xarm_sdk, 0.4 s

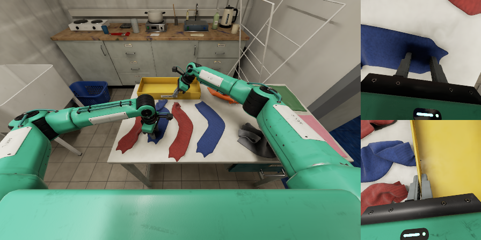R 756 41 905, 0 57 -82, 100 0 0, 5. L 473 136 876, 0 -1 -100, -98 20 0, 40. Base. Head 0 52. Camera 132 1 1426, 62 0 -79, 0 -100 0
right.set_servo_cartesian([755.8, 40.7, 904.9, -179.9, -34.7, 90.1])
right.set_gripper_position(37)
left.set_servo_cartesian([472.7, 135.9, 876.0, -179.9, -0.3, -101.6])
left.set_gripper_position(307)
base.move(0.0, 0.0, 0.0)
head.move(-0.1, 51.6)

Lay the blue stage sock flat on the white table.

right.set_servo_cartesian([755.9, 40.7, 905.4, -180.5, -34.8, 90.4])
right.set_gripper_position(0)
left.set_servo_cartesian([472.9, 136.3, 870.4, -179.9, -0.3, -101.7])
base.move(0.0, 0.2, 0.0)
head.move(0.0, 51.6)
